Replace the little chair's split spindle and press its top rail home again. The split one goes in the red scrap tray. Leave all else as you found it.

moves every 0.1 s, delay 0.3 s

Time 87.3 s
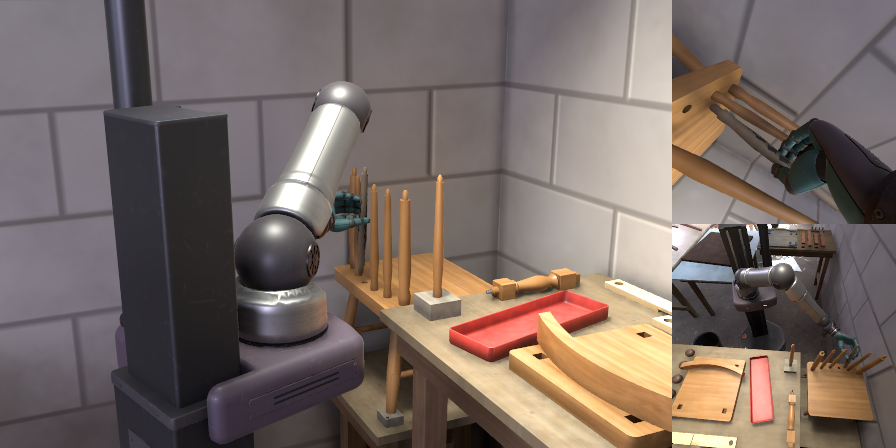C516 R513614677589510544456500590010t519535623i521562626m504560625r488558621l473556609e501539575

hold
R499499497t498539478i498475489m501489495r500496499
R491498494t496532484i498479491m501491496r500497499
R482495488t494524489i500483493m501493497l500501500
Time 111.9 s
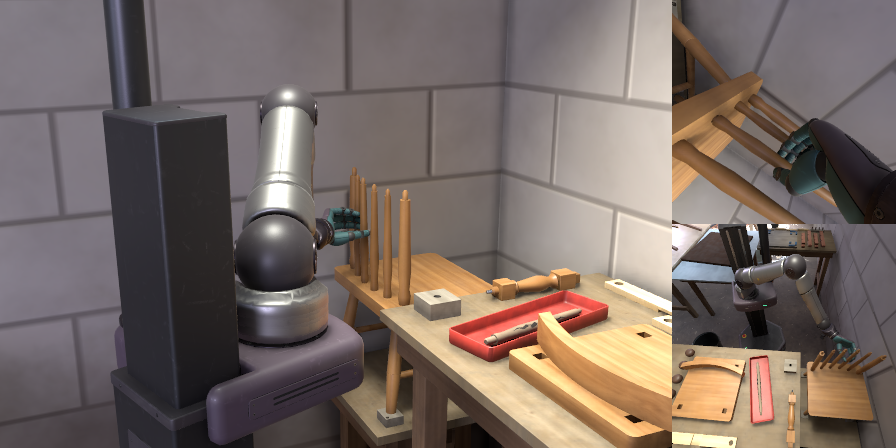C516 R513624678590510543456509589012t514532624i519560626m503559625r487557622l472555609e479541580

R500499498499500501500
hold
hold
hold
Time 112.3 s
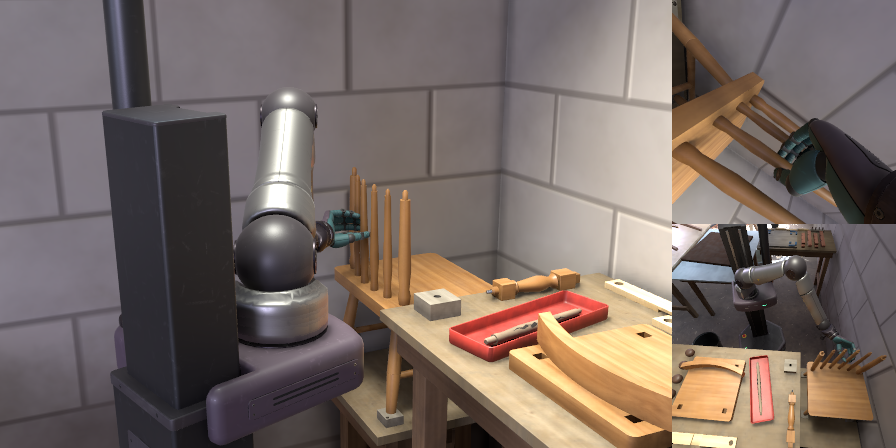C516 R513624678590510543456509590012t513532624i519560626m503559625r487557622l472555609e479542580

hold
R500500497
hold
R500499497500500501500
R500499498
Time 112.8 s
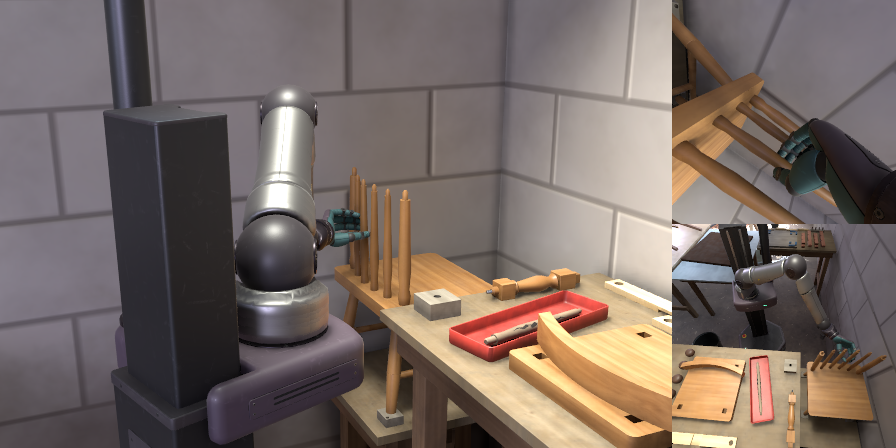C516 R513624678590511543456509589012t514532624i519560626m503559625r487557622l472555609e479541580

hold
hold
Rt503525491i500486495m501493497r501497499
Rt500501500i500499500m500499500r500499500
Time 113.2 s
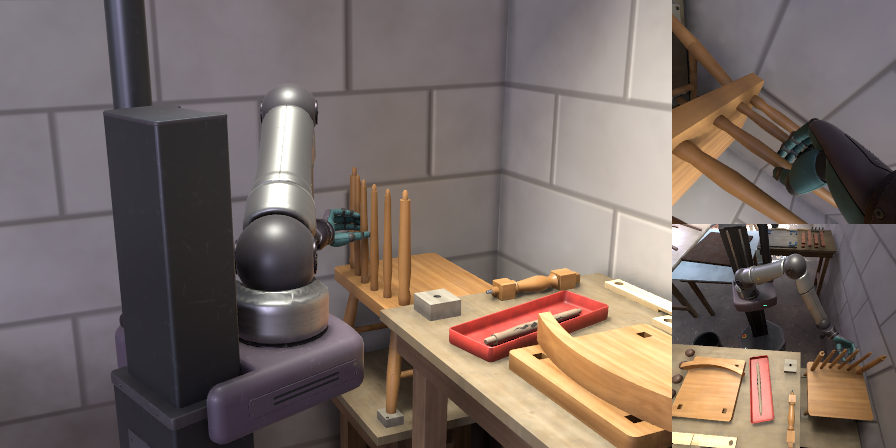C516 R513624678590512543456509589012t514532624i519560626m503559625r487557621l472555609e479540579

Rt500498500i500502500m500502500r500502500l500502500
Rt500497500i500504500m500504500r500504500l500505500
Rt501492499i500510499m500510499r500513500l500512500
Rt501492500i501510500m500510500r500511500
Rt501495500i501505500m501506500l499511500
Rt500499500i501500500l500507500
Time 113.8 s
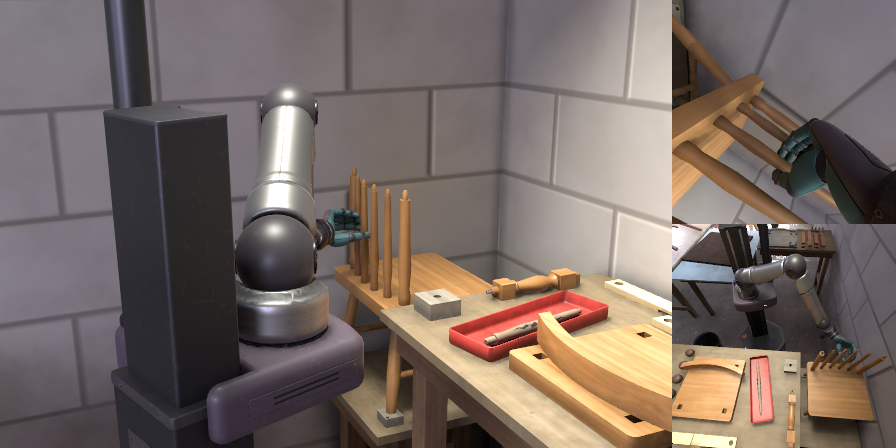C516 R513624678590512543456509589018t514529624i519563626m503562625r487560622l472558609e479540579

R498499498t500502500l500504500
R494499496
R488498493
R482498490502500500500
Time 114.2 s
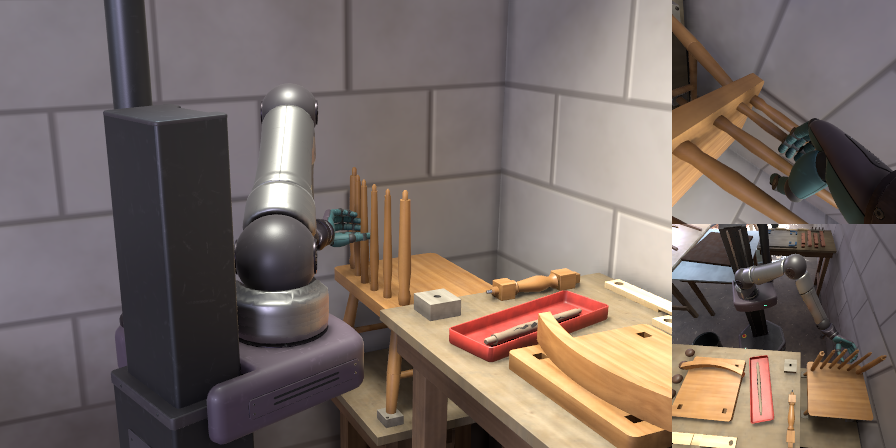C516 R513624678590512543456509589032t515523624i520570626m504569625r487570622l472571609e479540579

R479498488504500501500
R479500487505500502500
R482499488505500503500
R487499490505500502500
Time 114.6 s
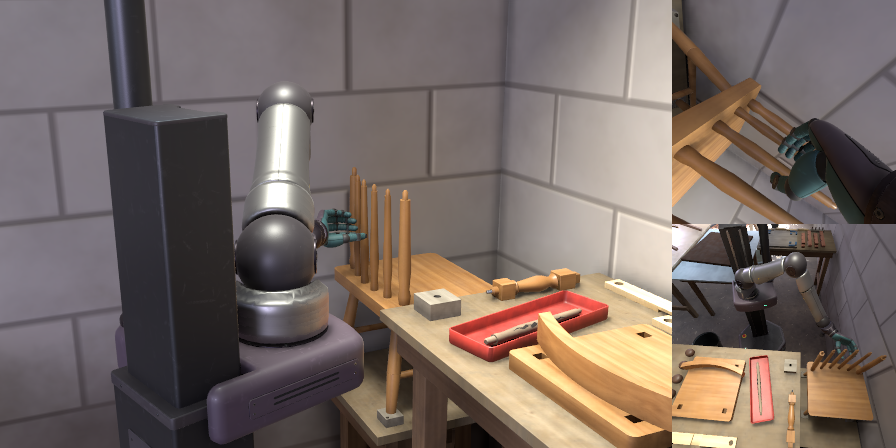C516 R508624676590511543456508589030t515524624i520569625m504569625r487570622l472572609e477539579

R491498493504500502500
hold
hold
hold
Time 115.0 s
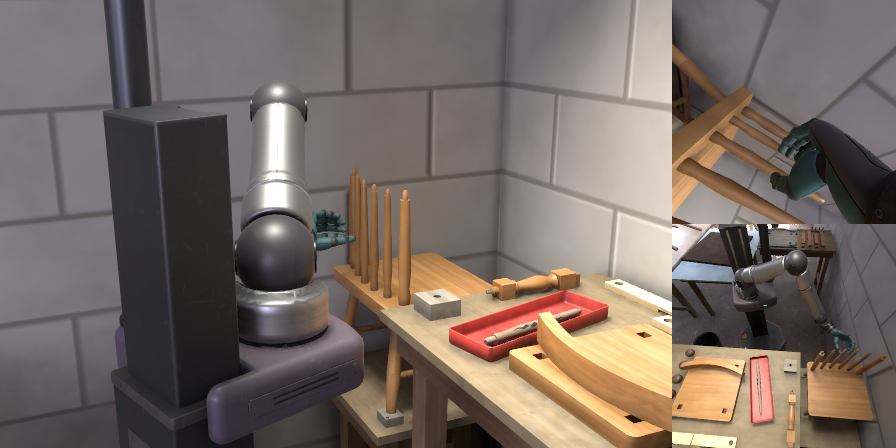C516 R502624672589511544456501590030t515524624i520569625m504569625r487570622l472572609e475539579

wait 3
R503499490501502502500t500493500i501507500m500507500r500507500l500507500
R507498480502505505500
R512496466504509509500
R517494456505512512500i500502500
R523494444506515516500
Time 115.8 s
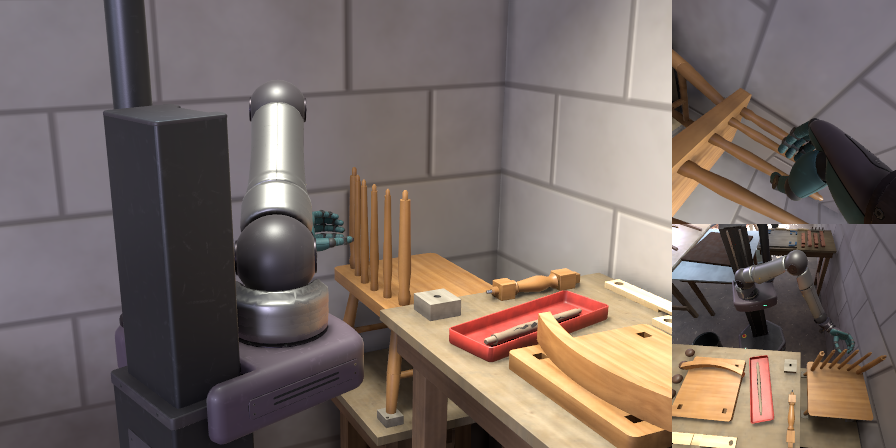C516 R502624670589512543457499590036t515522624i521573626m504573625r487573622l472575609e475537578

R528493437506517518500
R531493433507519520500e522470477
R533492432507520520500e524470475
R535493433507520520500
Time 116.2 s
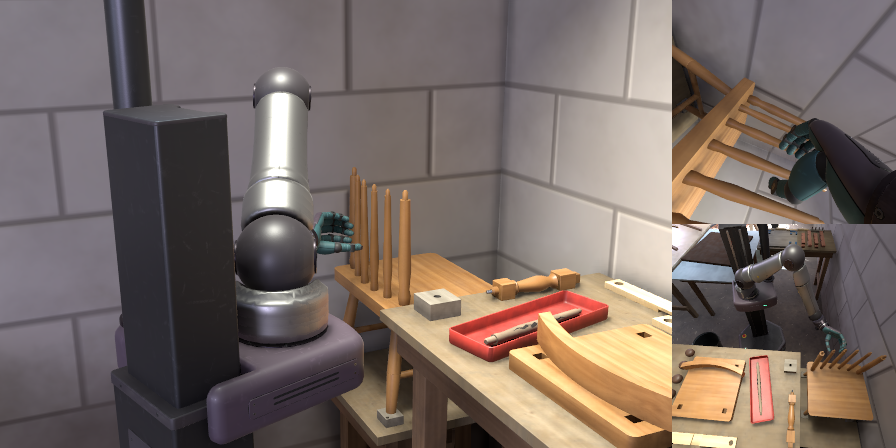C516 R507623657592522533469489594043t515518624i521576625m504576625r487577622l472578609e477532575

R537493434506520520500
R541493435506520520500
R544492437506520520500
R547492438507519520500
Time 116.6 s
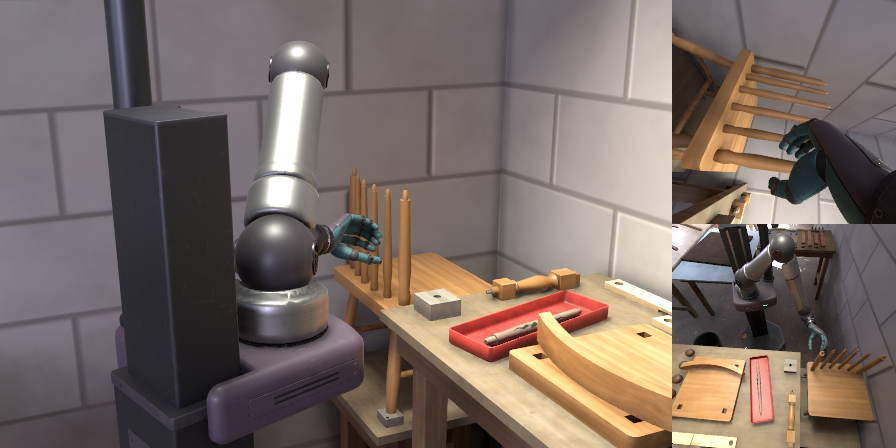C516 R519621632589543515495477597044t515518624i521576625m504576625r487577622l472578609e485521566

R549492440507519520500
R549493440507518520500
R548493439506518519500
R547493438506517518500
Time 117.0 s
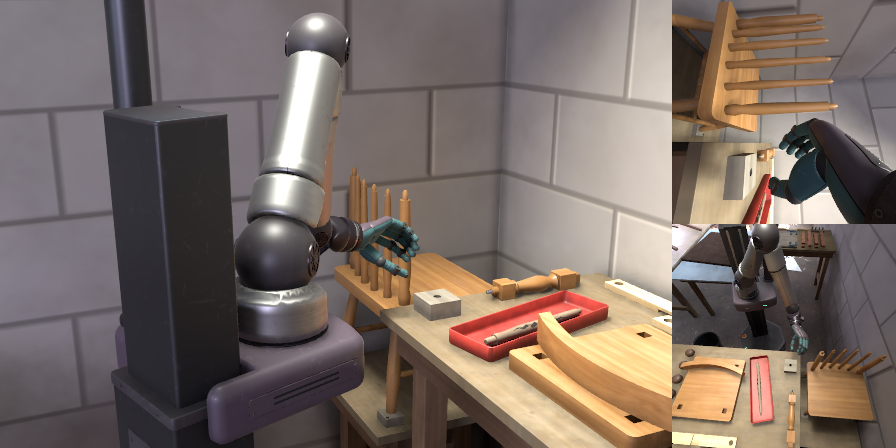C516 R534620610577563499524472593044t515518624i521576625m504576625r487577622l472578609e493510552

R546493437507516517500
R546494437508516517500
R545495435508515517500
R545494435508515516500
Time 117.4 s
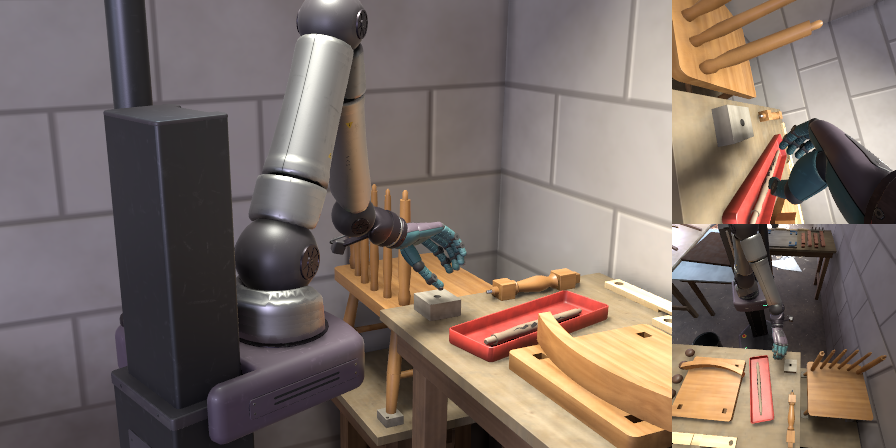C516 R550618588559580490550474582044t515518624i521576625m504576625r487577622l472578609e498501535

R543495435507515515500
R540495438507514514500
R537496442506512513500
R534496445506511512500
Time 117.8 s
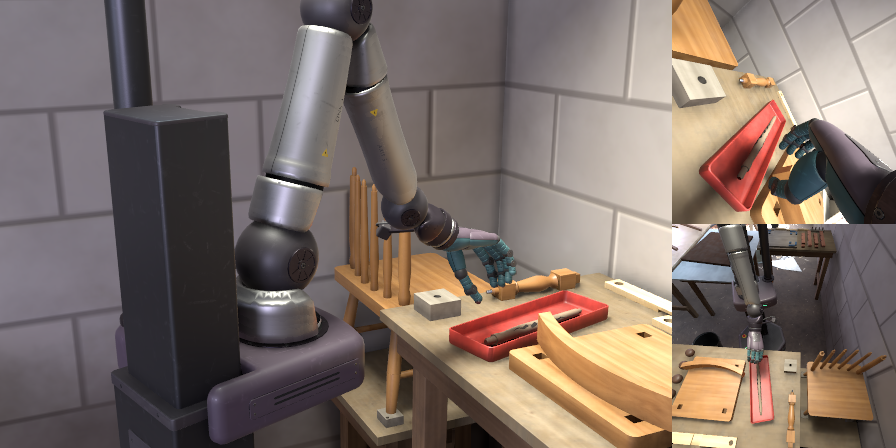C516 R566617566538592489570479569044t515518624i521576625m504576625r487577622l472578609e500497520

R532496448506511511500
R531496450506511511500
R530497452505510510500
R528497453505510510500
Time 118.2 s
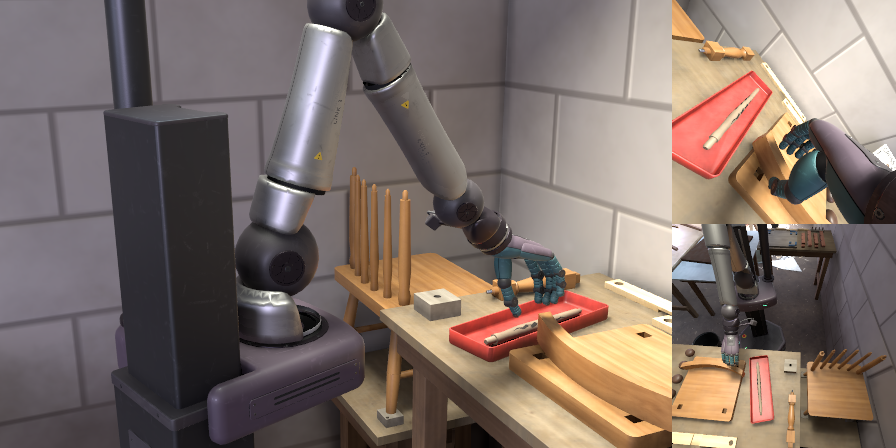C516 R579616546521598492582487555044t515518624i521576625m504576625r487577622l472578609e503496508

R524497460505508508500
R518497469504507506500
R511498481502504504500
hold
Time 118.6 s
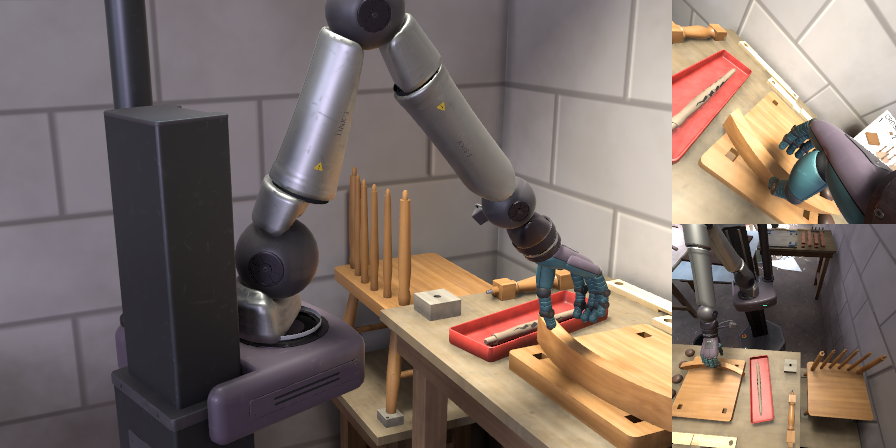C516 R589615529507600497590495544044t515518624i521576625m504576625r487577622l472578609e509498494

hold
hold
hold
hold
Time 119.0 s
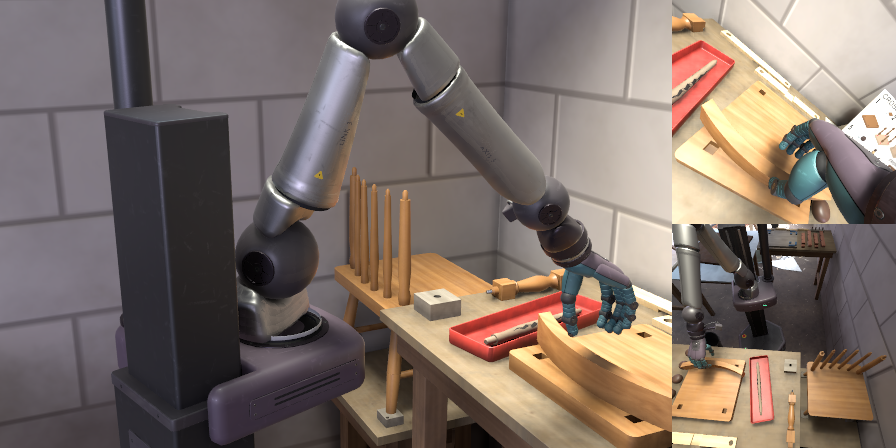C516 R594615521500600500592500538044t515518624i521576625m504576625r487577622l472578609e511500487

hold
R499500501
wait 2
R499500500
hold
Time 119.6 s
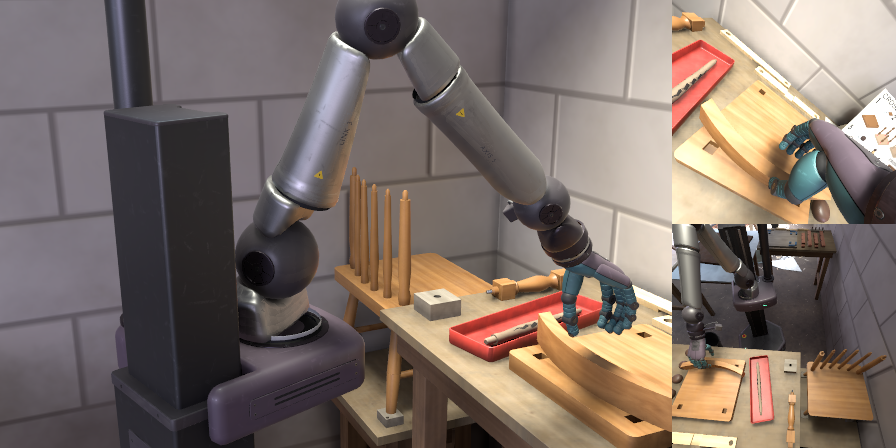C516 R594615521500600500592500538044t515518624i521576625m504576625r487577622l472578609e511500487

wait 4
R499507500
R500515499
R500526498
R500531498
R500532498
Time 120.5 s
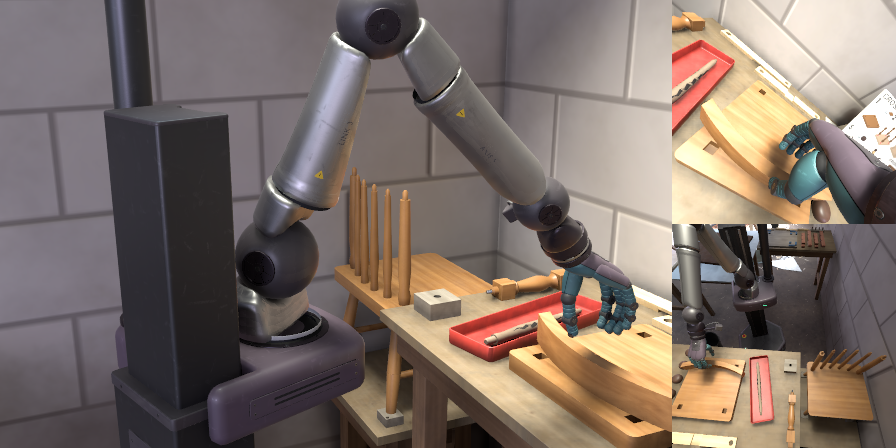C516 R594615521500600500592500538044t515518624i521576625m504576625r487577622l472578609e512500487

R500529498
R500523498
R499516499
R499509500
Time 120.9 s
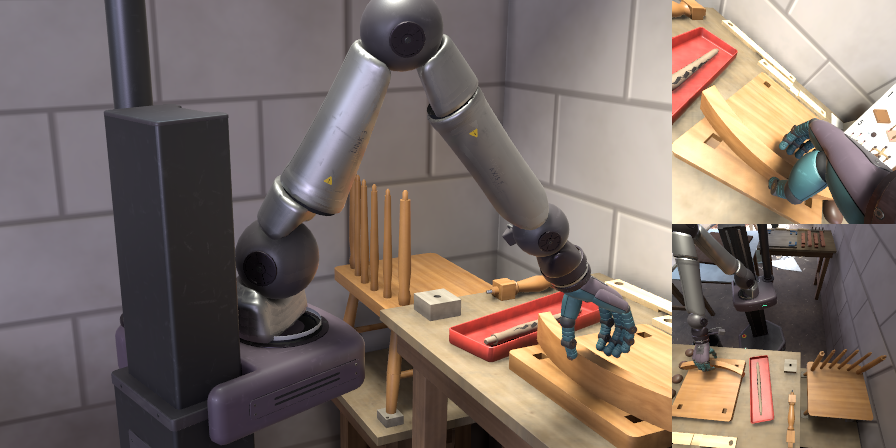C516 R594626521500600500592500538044t515518624i521576625m504576625r487577622l472578609e520504486

hold
hold
hold
Rt500505500i500495500m500495500r500495500l500495500
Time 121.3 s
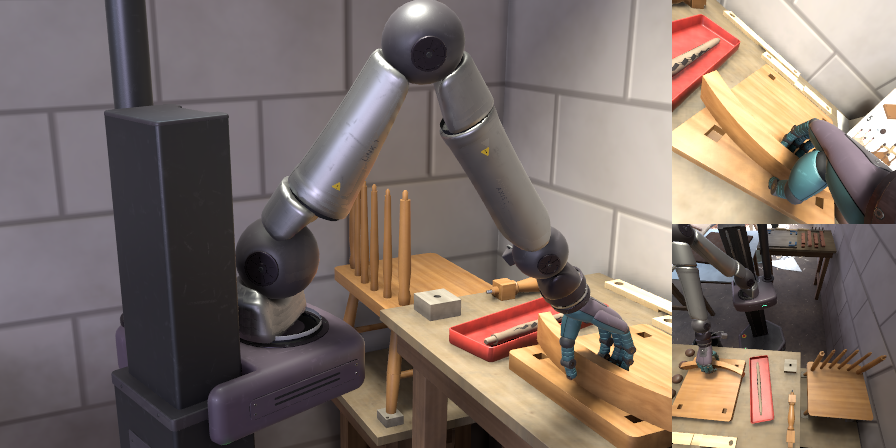C516 R595632520500600500592500538044t515518624i521576625m504576625r487577622l472578609e525508486

hold
Rt500505500i500495500m500495500r500495500l500495500
Rt500504500i500495500m500495500r500495500l500495500
Rt500503500i500495500m500495500r500495500l500495500
Rt500503500i500495500m500495500r500495500l500495500
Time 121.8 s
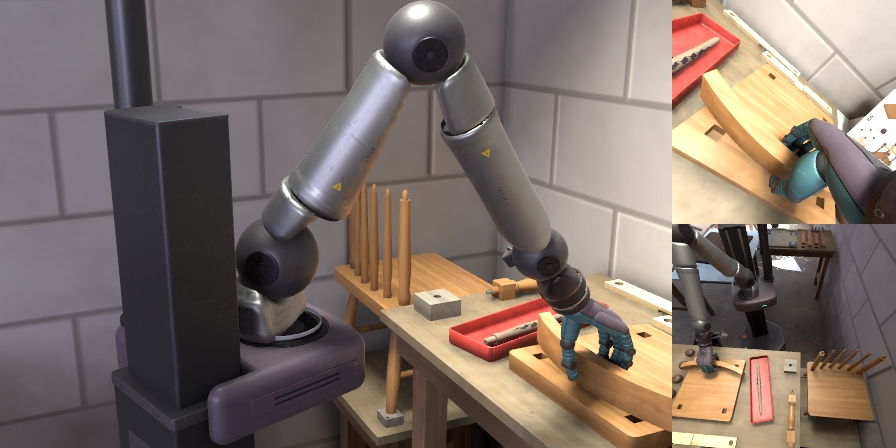C516 R595633520500600500592500538037t515521624i521573626m504573625r487573622l472575609e526508486

Rt500503500i500494500m500495500r500495500l500495500
Rt500504500i500494500m500495500r500495500l500495500
Rt500504500i500494500m500495500r500495500l500495500
Rt500499500i500499500m500495500r500495500l500495500
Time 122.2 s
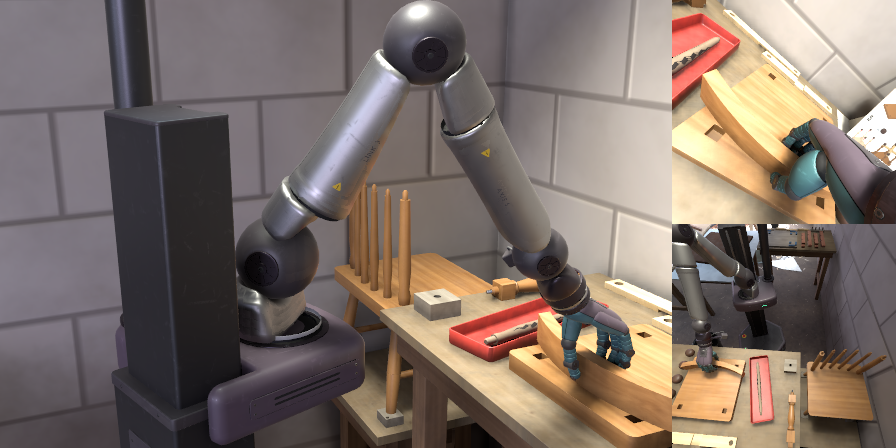C516 R595633520500600500592500538027t515525624i521567626m504567625r487568622l472569609e526508486

Rt500502500i500497499m500499500r500494500l500494500
Rt500509498i500495498m500499499
Rt501516496i499493497m500499498r501498499
Rt501517495i499493498m500497498r501497499
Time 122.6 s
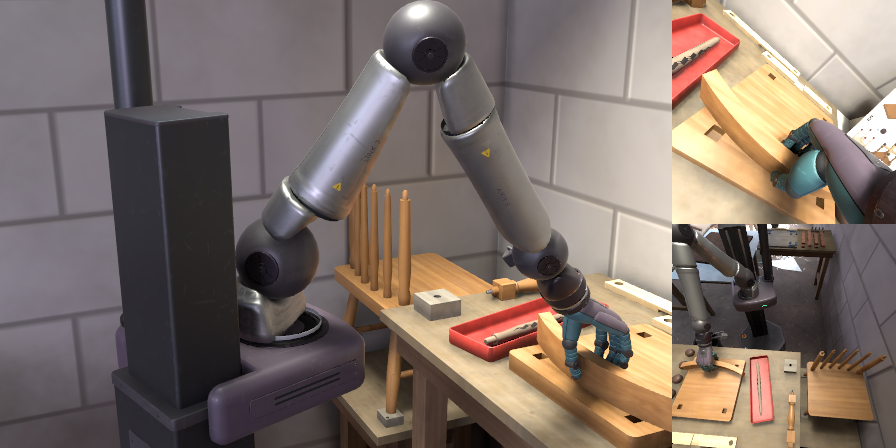C516 R595633520500600500592500538022t515525625i521563626m504562626r487561622l472562609e526508486

Ri499493498
R499499499501500500500t501516496i500492498r500498499
Rt501515496
Rl501498499
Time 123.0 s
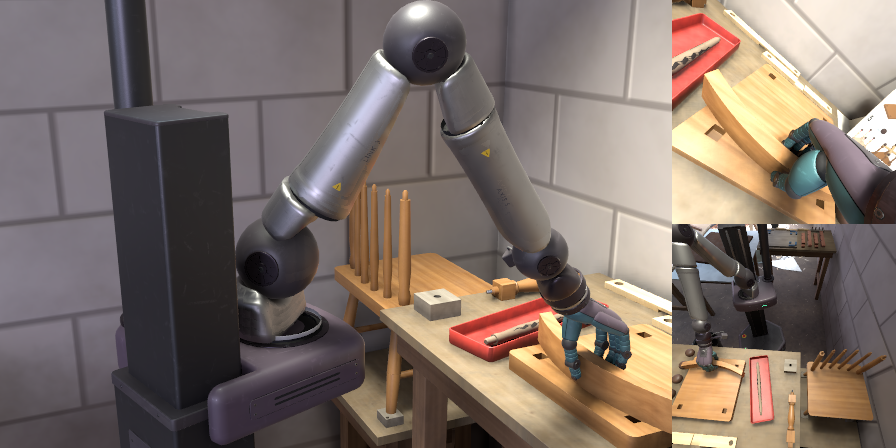C516 R595633520500600500592500538019t515527624i521562625m504561625r488560622l472560610e526508486

R499499500500500500500t500515496
hold
hold
R499491500l501500500
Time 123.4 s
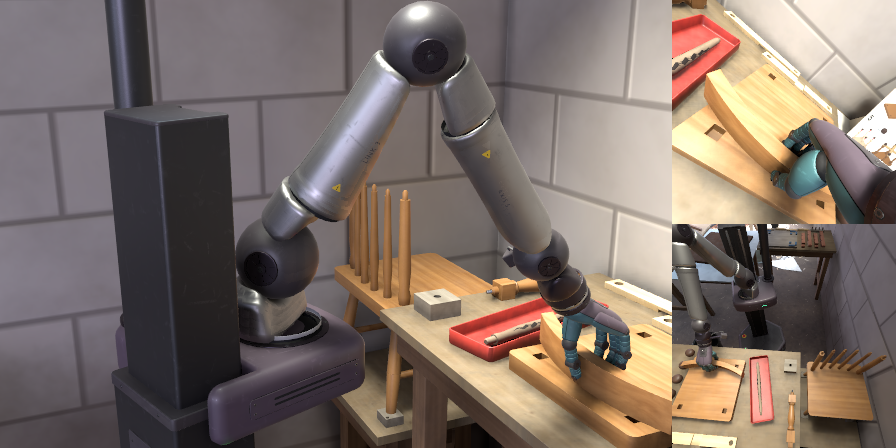C516 R595633520500600500592500539019t516527624i521562625m504561625r487560622l472560609e526508485

R499482501
R497467506
R493457513
R484453529
R476455544
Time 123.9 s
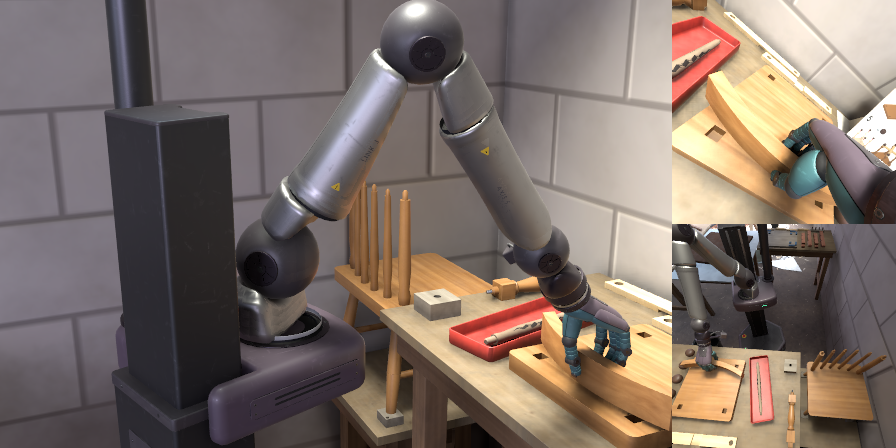C516 R595630520500600500592500539019t516527624i521562626m504561625r487560622l473560609e524507485

R470460555
R469463558l499500500
R468465559500499500500
R469467559e463493522
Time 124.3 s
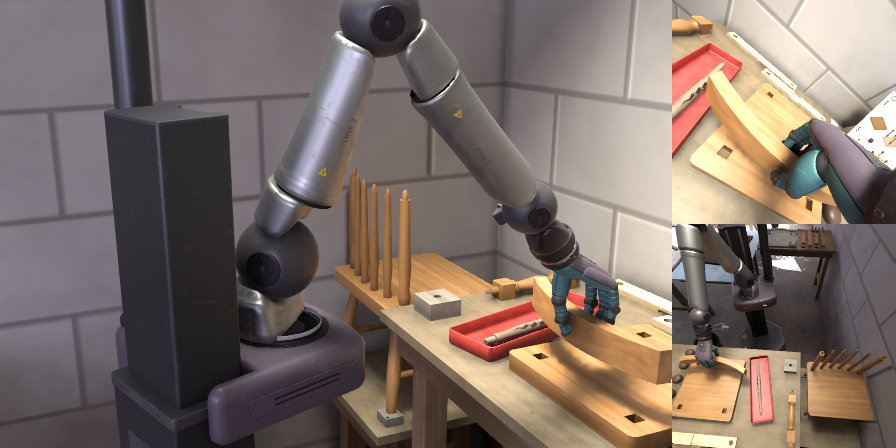C516 R590616529500600500592500538019t516527624i521562626m504561625r487560622l473560609e511499494

R469468561501499500500
R469468562501499500500
R468469563
R467469564501499500500
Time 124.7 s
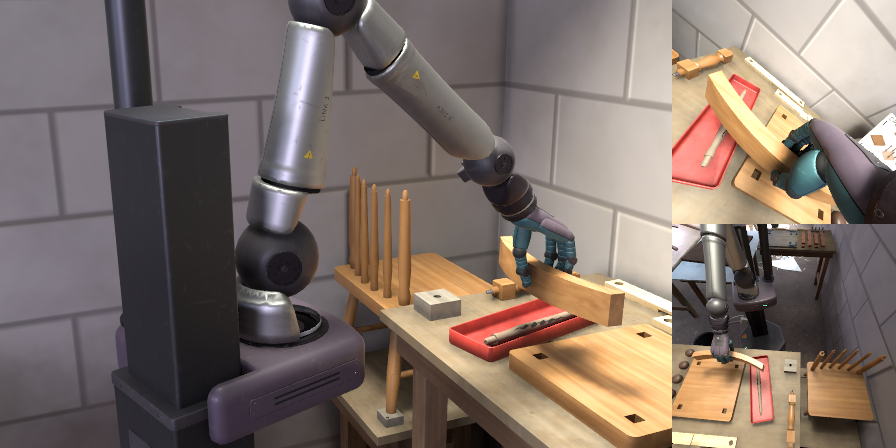C516 R579603550500600500592500539019t516527624i521562626m504561625r487560622l472560609e495494507

R467470564
R467471564501499501500
R467474564501498501500
R467477565
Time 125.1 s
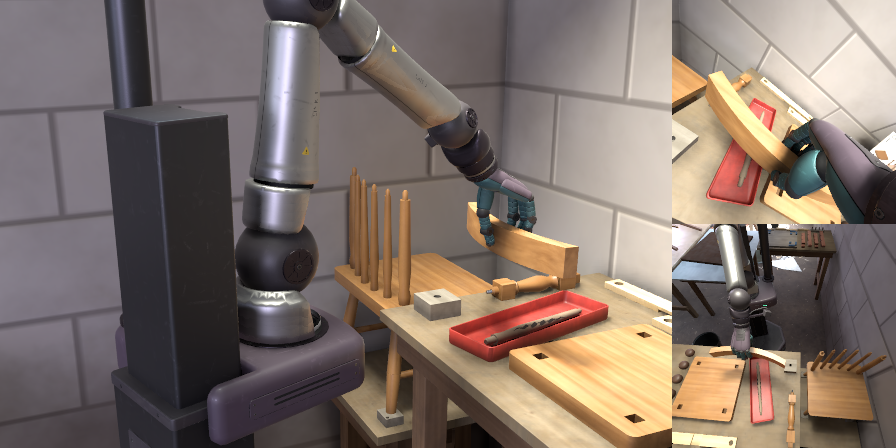C516 R568593572500600500592500540019t516527624i521562626m504561625r487560622l472560609e488493509

R466480565501498500500t499515496m500497500l500499500
R466483566
R466486566501498500500
R465489567501498500500
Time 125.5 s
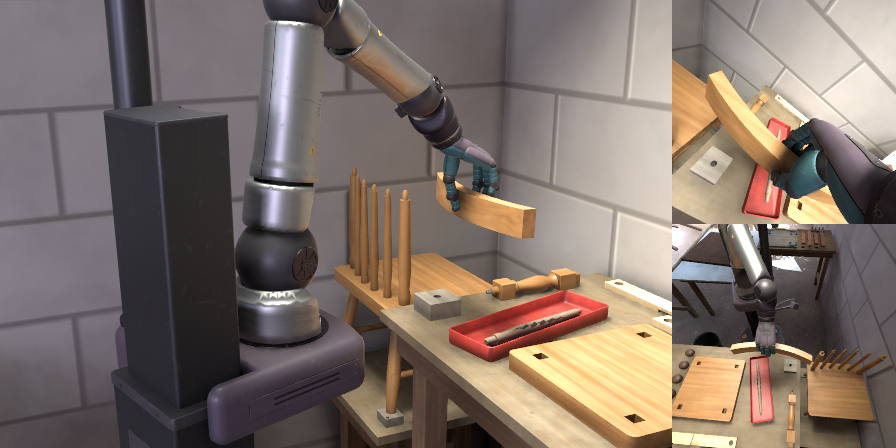C516 R556583595499600501591500542019t516527624i521562626m504561625r487560622l472560609e488494514

R465492567501498500500
R465494567501498500500
R466497567501498500500
R466499567501497500500
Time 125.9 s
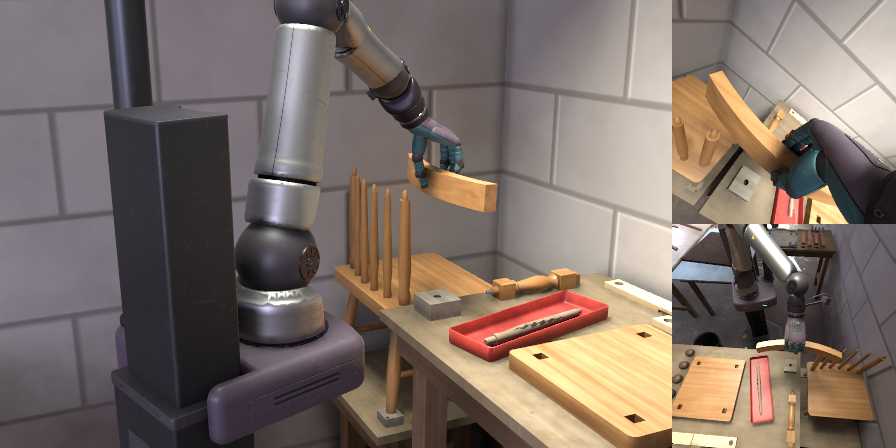C516 R544579619499600502590500544019t516528624i521562626m504561626r487560622l472560609e491497526

R466502566
R466503564501497499500
R470504557
R474503548502498500500t498515496l501498500e497534541
